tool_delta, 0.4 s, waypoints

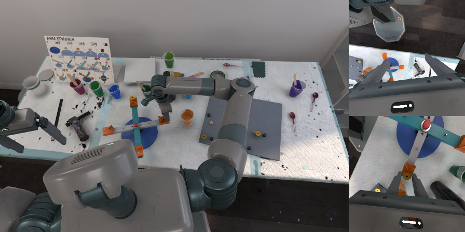R -113 967 578, 0 100 0, -38 0 92, 38. L -473 613 277, 0 100 0, -98 0 -18, 128. Base. Camera 1098, -6 86 51, 100 7 0

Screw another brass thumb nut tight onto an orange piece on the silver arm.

R499500500500500385500 L500500500500500500500 B500500500
